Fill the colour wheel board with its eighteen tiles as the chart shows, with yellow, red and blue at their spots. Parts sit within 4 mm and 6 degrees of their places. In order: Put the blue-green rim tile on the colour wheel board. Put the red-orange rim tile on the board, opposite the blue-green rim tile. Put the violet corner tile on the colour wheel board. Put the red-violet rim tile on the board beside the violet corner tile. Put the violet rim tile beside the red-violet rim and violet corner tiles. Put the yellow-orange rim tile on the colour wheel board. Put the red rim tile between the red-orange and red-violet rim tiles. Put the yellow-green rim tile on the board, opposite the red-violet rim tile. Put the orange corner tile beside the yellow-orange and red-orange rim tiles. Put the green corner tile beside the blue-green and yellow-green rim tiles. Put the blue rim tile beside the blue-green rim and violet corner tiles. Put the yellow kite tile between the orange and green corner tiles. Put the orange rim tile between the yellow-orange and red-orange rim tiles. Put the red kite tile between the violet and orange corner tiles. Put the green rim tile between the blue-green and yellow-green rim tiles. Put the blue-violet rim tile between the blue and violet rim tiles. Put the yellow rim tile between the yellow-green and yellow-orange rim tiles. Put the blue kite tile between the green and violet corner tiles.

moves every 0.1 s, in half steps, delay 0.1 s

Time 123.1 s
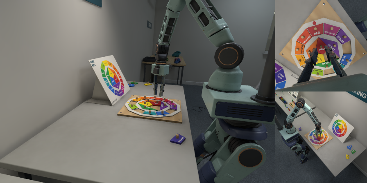C518 R537588520500600499573499432032e552447470

R500500500
hold
hold
B500498500
B500496500
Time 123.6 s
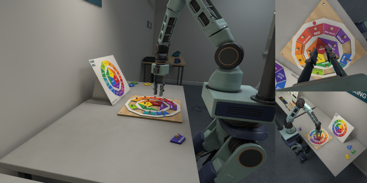C518 R537587520500600499573499432032e552447470

B500493500
B500490500
B500487500
B500484500
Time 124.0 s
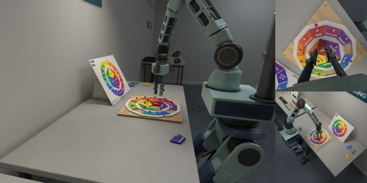C518 R538587524500600499573499432032e553447473

B500482500
B500479500
B500476500
B500474500
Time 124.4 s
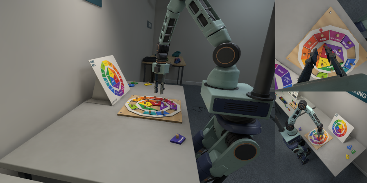C518 R540587532500600499573499432032e554447481

B500473500
B500471500
B500468500
B500466500
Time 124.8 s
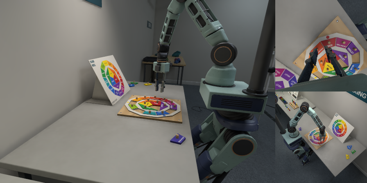C518 R542587544500600499573499432032e557447492

B500464500
B500463500
B500463500
B500462500
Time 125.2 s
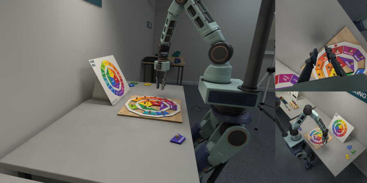C518 R546588559500600499573499432032e561447507

B500461500
B501460500
B501460500
B500461500
